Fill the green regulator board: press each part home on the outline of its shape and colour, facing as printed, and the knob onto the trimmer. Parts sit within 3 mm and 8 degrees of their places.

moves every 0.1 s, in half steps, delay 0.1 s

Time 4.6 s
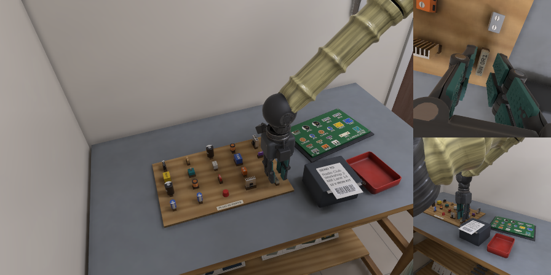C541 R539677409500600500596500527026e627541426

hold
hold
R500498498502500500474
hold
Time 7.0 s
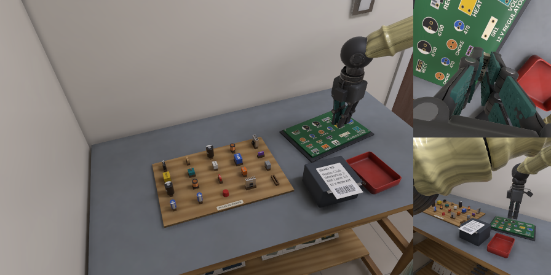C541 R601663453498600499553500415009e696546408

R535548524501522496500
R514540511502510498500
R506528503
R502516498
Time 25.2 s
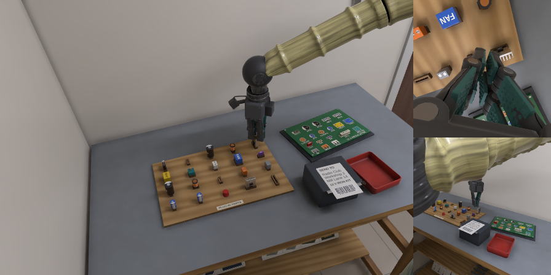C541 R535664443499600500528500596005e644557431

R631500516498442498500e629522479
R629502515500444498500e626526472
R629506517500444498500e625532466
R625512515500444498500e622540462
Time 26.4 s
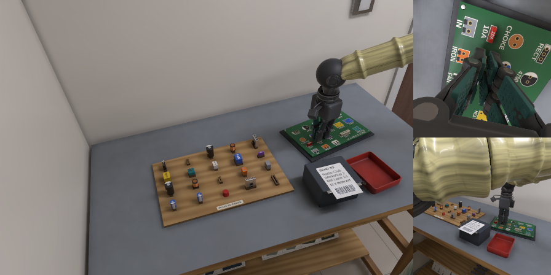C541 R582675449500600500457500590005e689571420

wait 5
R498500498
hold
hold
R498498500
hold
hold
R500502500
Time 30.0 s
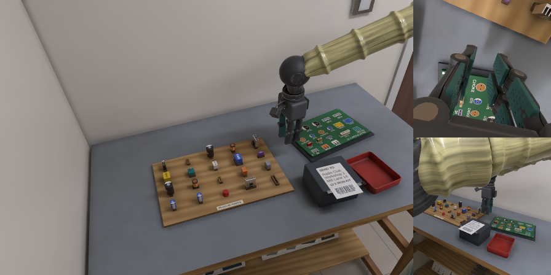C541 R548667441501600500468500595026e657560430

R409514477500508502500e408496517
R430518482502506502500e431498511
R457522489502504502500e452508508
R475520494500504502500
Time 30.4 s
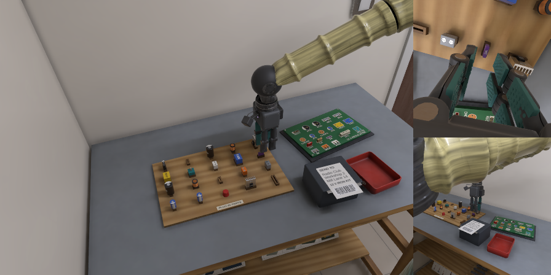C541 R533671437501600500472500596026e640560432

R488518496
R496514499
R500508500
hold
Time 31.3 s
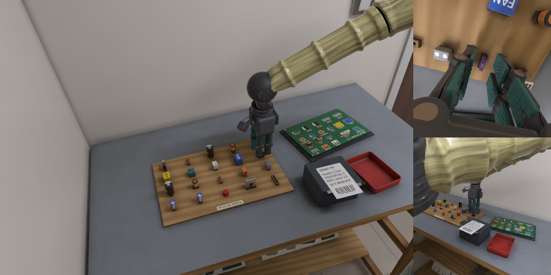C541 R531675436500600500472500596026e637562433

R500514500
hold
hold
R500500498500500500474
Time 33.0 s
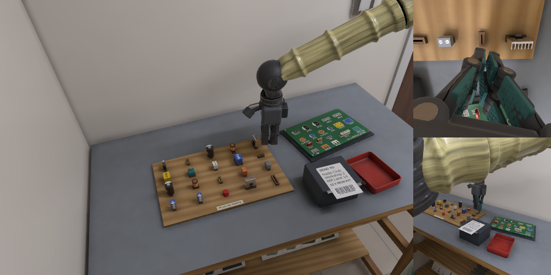C541 R540666439500600500517500599005e650557430

R555492513500576500500e547494487
R553494513500576500500e545494487
R553498513500576498500e545498487
R552500515500574498500e545500487
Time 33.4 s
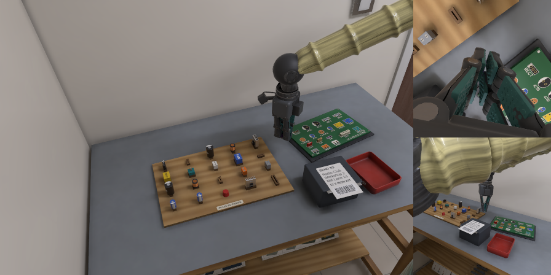C541 R552664442499600500568500573005e661556427

R552500515500576500500e547500486
R553498513500576500500e547500484
R555500513500576498500e547502484
R552500515500576498500e545504483
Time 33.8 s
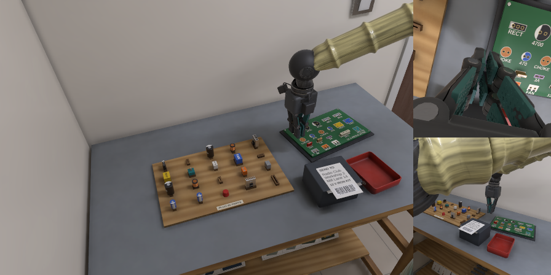C541 R564665446500600500597501524005e672556424

R550500514502576498500e545506483
R553502513502576498500
R553502513500576500500
R553506513500576500500e546514481
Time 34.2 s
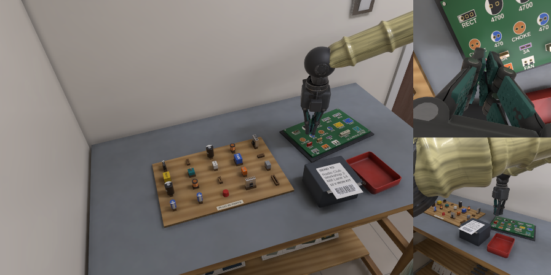C541 R576665449500600500594500467005e682557420

R553512513500574500500e541516483
R551516512500570498500e539518484
R543518511500562498500
R533524510500550500500
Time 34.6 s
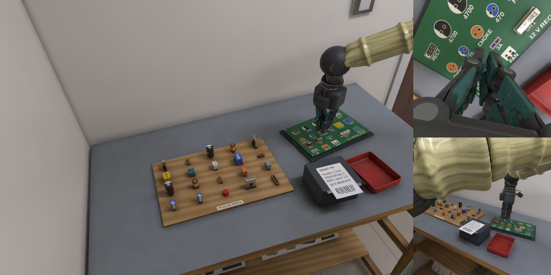C541 R587668452500600500564500423005e691561416

R521526506502534500500
R514528502502520498500
R506522499500510498500
R502516498500504500500
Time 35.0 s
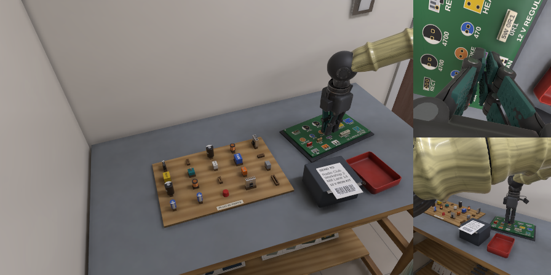C541 R591674454500600500544500410005e692563416

hold
hold
R498498500
hold
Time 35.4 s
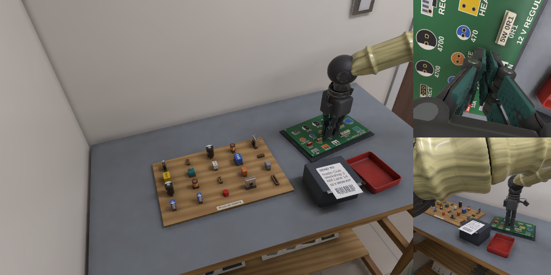C541 R592675454500600500543500410005e692563416

hold
R498502498
R498506498
R498510500
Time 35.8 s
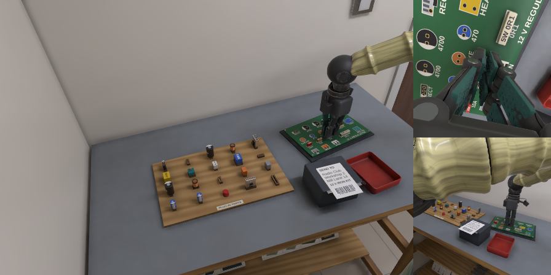C541 R591676454500600500543500410005e691563417

R498514500e499512504
R500518500e499512504
R500524500
hold
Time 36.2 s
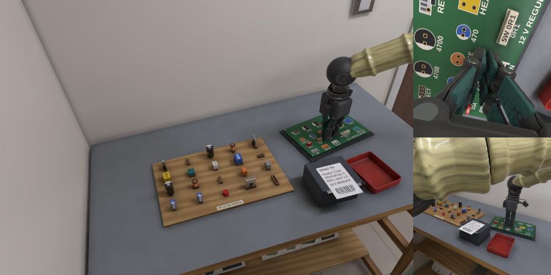C541 R591677454500600500543500410005e691564417

hold
hold
R498506500
R498500500500500500510
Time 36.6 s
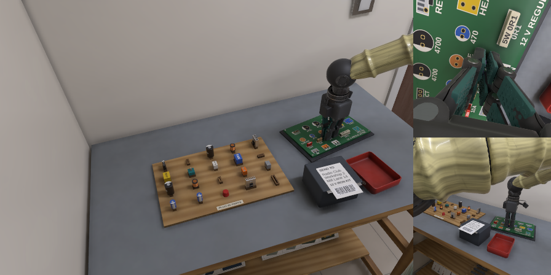C541 R591678454500600500543500410005e691565417

R498500500500500500507
hold
hold
R500496498
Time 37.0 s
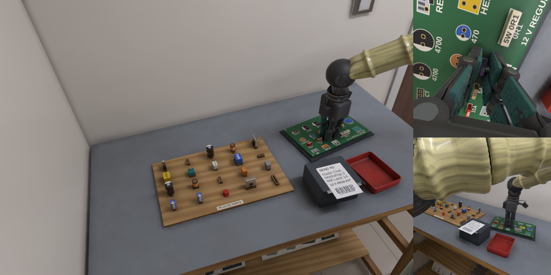C541 R591678454500600500544500410013e691564417

R500486498
R496474497500498500500
R481460491500488500500
R461452479500474500504
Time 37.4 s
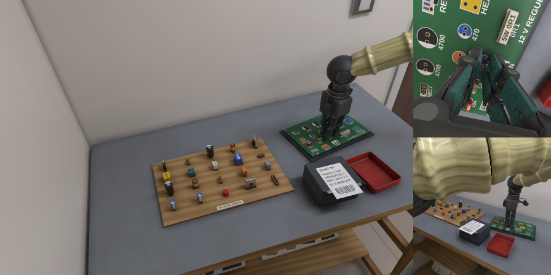C541 R590673453500600500547500412013e691563417

R431460462500454500500e457472515
R411476451498438500506e431468527
R399490447498430500500e411470534
R395496446500428500504e405474533
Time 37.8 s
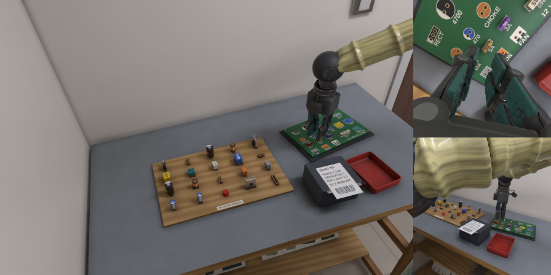C541 R572667443500600500579500439021e677556422

R398500444500428500500e402480530
R398498442500428500504e400486528
R400502445498430502500e403490524
R405506448498434502500e405494521
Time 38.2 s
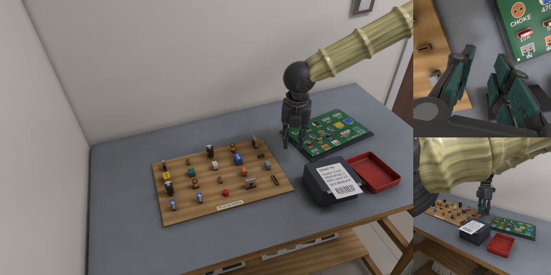C541 R551667431501600500599499488029e655552427

R420510456500444502500e416502516
R437514465500454502500e435504512
R457516477500468502500e454508509
R474516488500482502500e470512507
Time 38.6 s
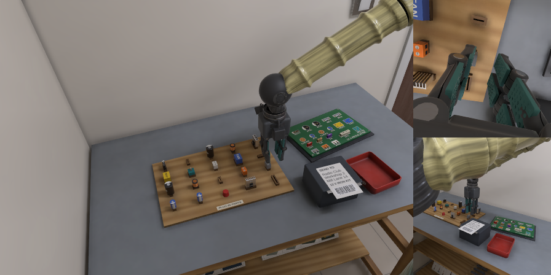C541 R537670423501600500597499523029e640552430

R487516492500492502500
R496514497
R500508500500500500500
hold
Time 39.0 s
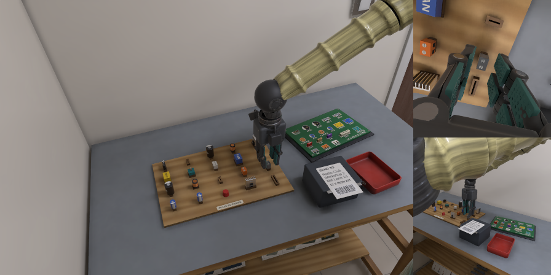C541 R535673423500600500596500527029e637553431

R498500498
hold
hold
R500510500
R502520500
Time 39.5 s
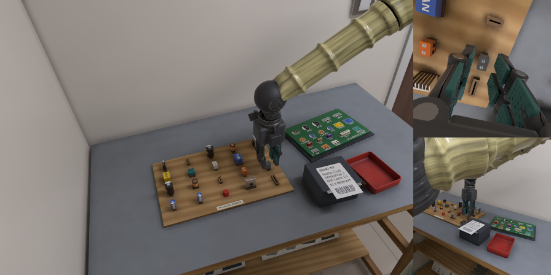C541 R535673422500600500596500527029e637554431

R502520500
R500514500500500500478
hold
hold
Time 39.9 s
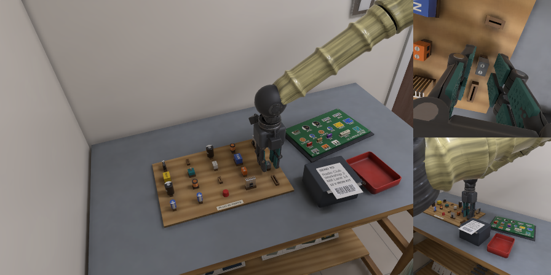C541 R535677423500600500596500527015e636555431

hold
R500498498
R500488498
R502474500500502500500e515492496
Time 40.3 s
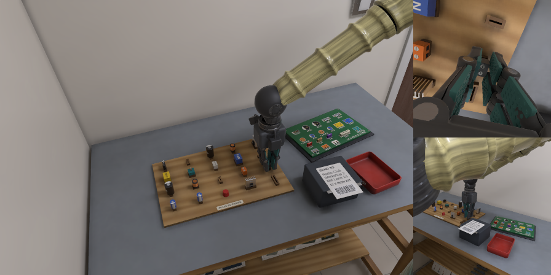C541 R535676422500600500596500527013e636554431

R513454504500514500500e532484491
R529444509500528500500e547476486
R548450518500548500500e564478482
R563468523500564500500e572486482
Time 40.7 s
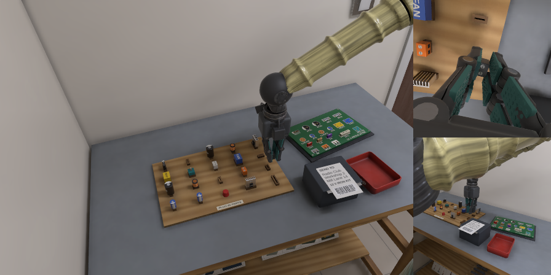C541 R541666425500600500600500506013e646550429

R573484526500570500500e576494482
R575492527500572498500e574498482
R573498526500572498500e572502482
R571504526500572498500e570506481
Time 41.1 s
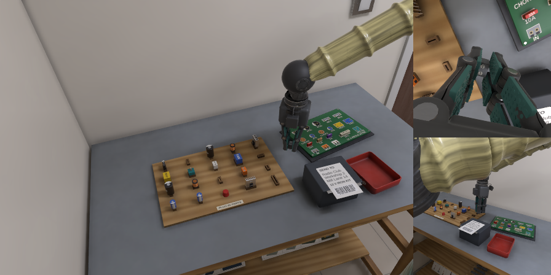C541 R557664431499600500588500453013e663550425

R571510526500570498500e566512483
R567516523500566498500e560518484
R558524520500556500500
R544528515500544500500
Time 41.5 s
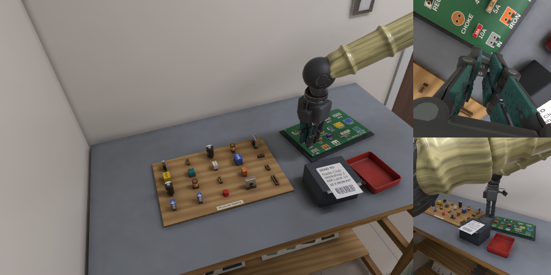C541 R572667436500600499556500417013e677554421

R527530509500528498500
R513528504500516498500
R504522501
R500516500
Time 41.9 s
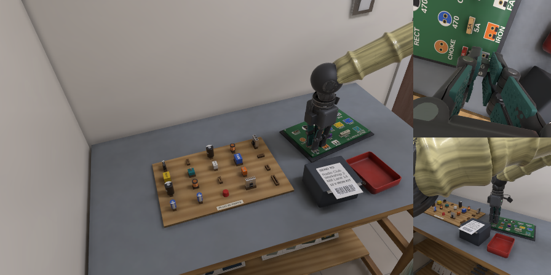C541 R576673438500600499543499410013e678556421

R500506500502500500500
R500500498
hold
hold
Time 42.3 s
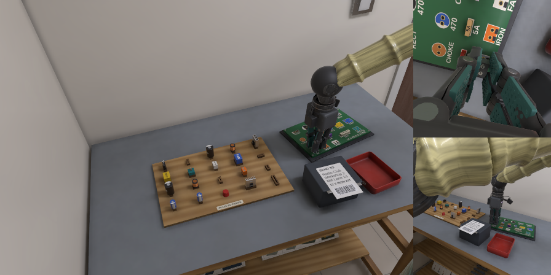C541 R576674438500600500543500410013e678556421

R498502500
R498506500
R498512500
R500514498e499512504
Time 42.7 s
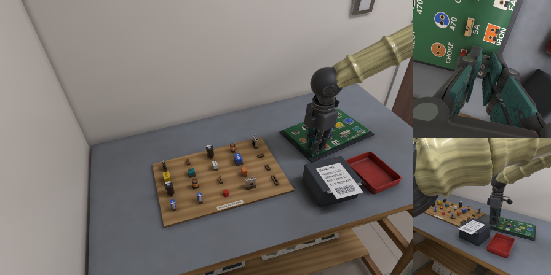C541 R576676438500600500543500410013e677556422

R500518500
R500522500
R498522500
hold
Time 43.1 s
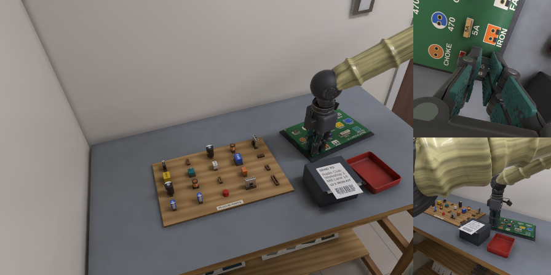C541 R576678438501600500543500410013e677557422

hold
R498506500500500500504
R498500500500500500510
R498498500500500500508
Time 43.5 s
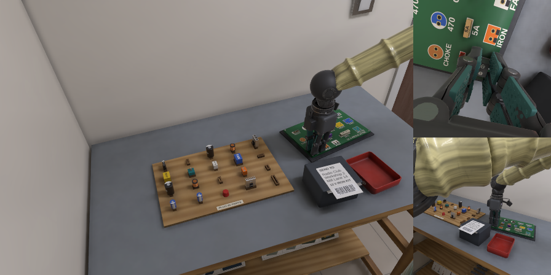C541 R576678438500600500543500410023e676557422

R500494498
R500484498
R496474497500498500500
R481462493500488500500
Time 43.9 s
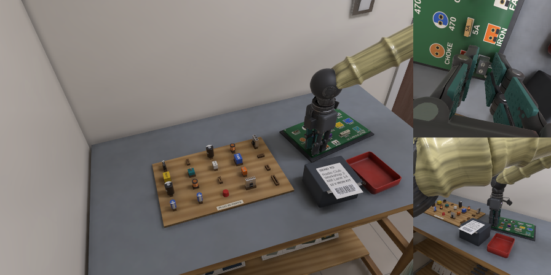C541 R575675438500600500544500410021e677556422

R460456485500474500500e475484504
R429464476500454500500e443478515
R404478470500438500503e409478525
R390490466498430500500e392480529
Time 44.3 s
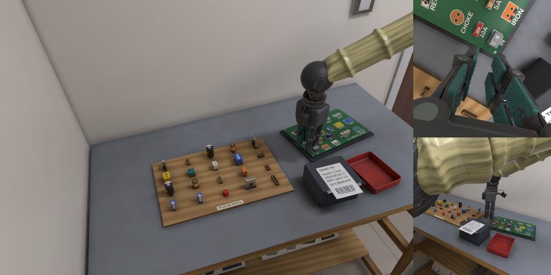C541 R562667433500600500570500429022e666551424

R389498461498428500505e390488526
R391500462500426502500e393494521
R392500464500426502500e396500517
R394502464500430502500e398504514
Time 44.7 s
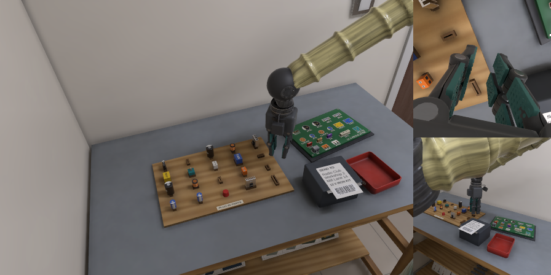C541 R538667425501600500597499476026e641549429

R400506465500436502500e405510511
R416510470500444500500e419516509
R435514477500456500503
R456518487500470502500
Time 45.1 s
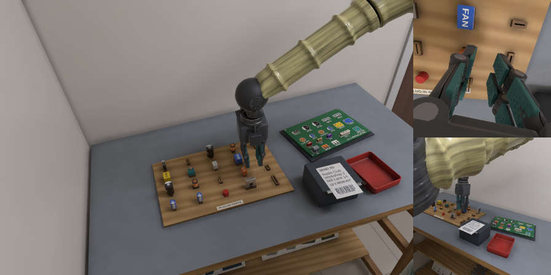C541 R520669418501600500598499518029e622552430

R471518491500480502500
R488516496
R496512497500498502500
R500506500
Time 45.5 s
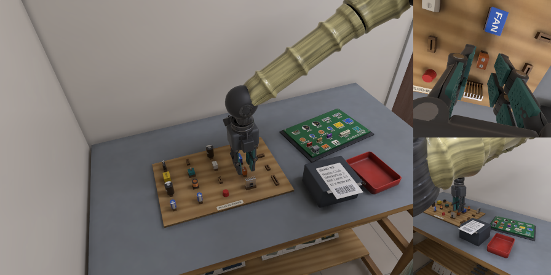C541 R516673417500600500596500527029e618553431

R500502500
hold
hold
R502510500
R502520500
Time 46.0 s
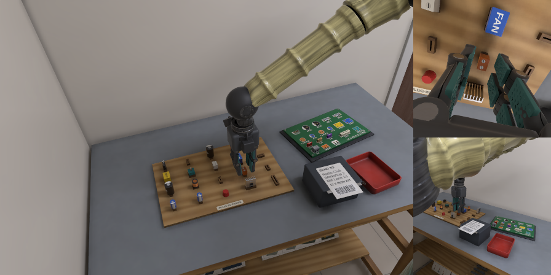C541 R516673417500600500596500527029e618554431

R502522500e495518505
R500516500500500500477
hold
hold
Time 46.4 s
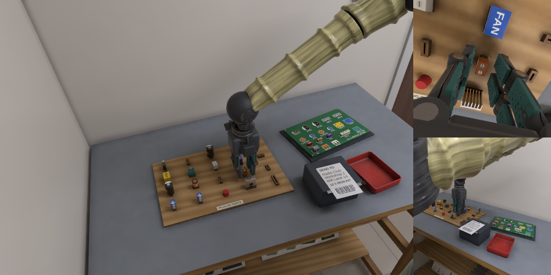C541 R516677417500600500596500527018e617556432

hold
R500498500
R500486500
R504470501500502500500
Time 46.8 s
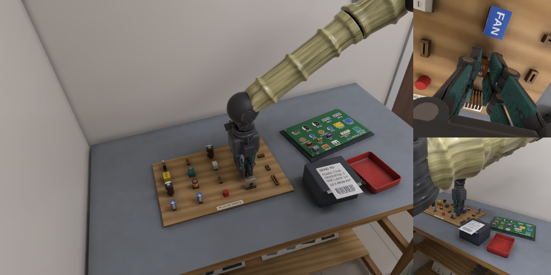C541 R516676417500600500596500527013e618556432

R523448508500512498500
R548438516500528498500e564468490
R581448528500548500500e599476490
R611470539500564500500e620484487
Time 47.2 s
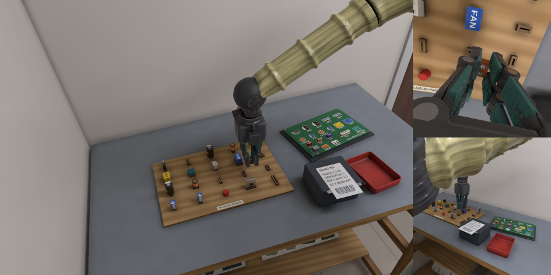C541 R526665421500600500600500506013e631549430

R624488545500570500500e626492485
R624498545500572498500e627498481
R625500543500572498500e624508476
R625500541500572498500e623516470
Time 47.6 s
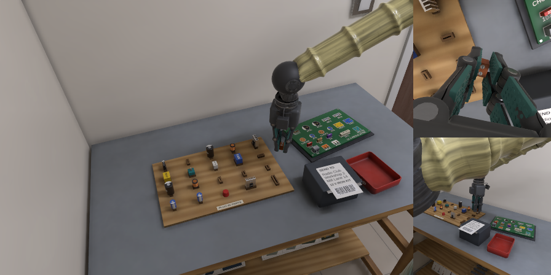C541 R553664431499600500589501455013e659550426

R625506543500572498500e621522465
R619512542500568498500e613530464
R600522535500558498500e590534470
R577532527500546498500e564532478
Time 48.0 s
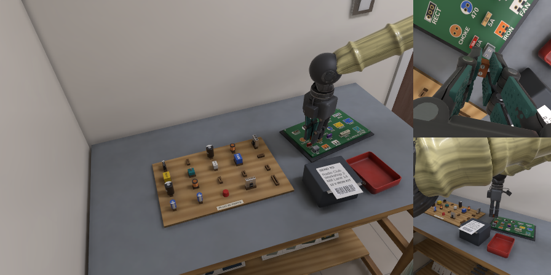C541 R578666440499600500557501418013e684556418

R548536516500530498500e530526491
R525534508500516498500e508516499
R510526504e497508504
R502518500e493506505
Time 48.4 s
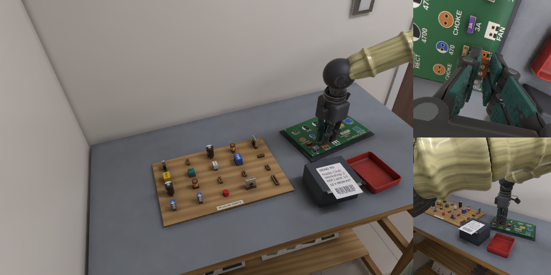C541 R585673442500600500543500410013e689560417

R500508498
hold
hold
hold
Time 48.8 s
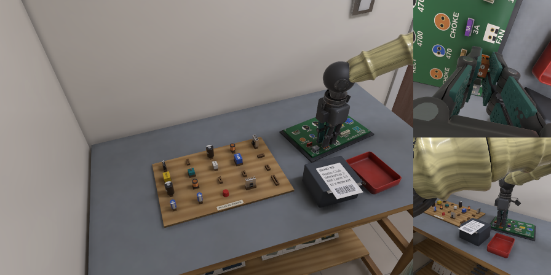C541 R585674442500600500543500410013e689561417

R498504500
R498508500
R498512500
R500516498
R500518500
